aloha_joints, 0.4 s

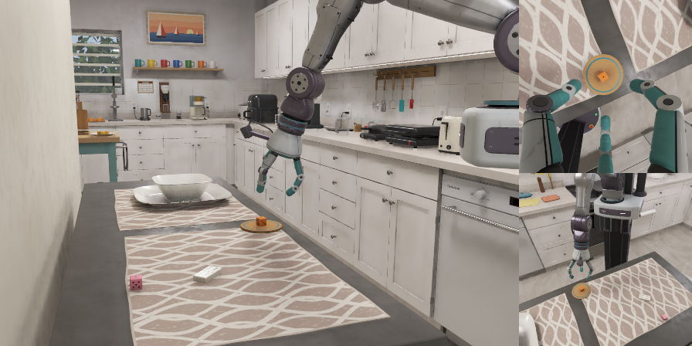R joints 2 57 98 5 96, 526 -11 101, 33 -1 -94, -12 -99 -3, 69, tips 0 -41 123, 36 21 123, -35 20 123. Torso joints 837. Camera 102 890 291, 44 -88 -16, -89 -45 0
[0.027, 0.997, 1.715, 0.089, 1.673, 0.58, 0.000, -0.041, 0.123, 0.036, 0.021, 0.123, -0.035, 0.020, 0.123, 0.837]

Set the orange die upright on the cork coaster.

[0.025, 0.995, 1.721, 0.087, 1.675, 0.58, 0.000, -0.042, 0.123, 0.036, 0.021, 0.123, -0.036, 0.021, 0.123, 0.837]
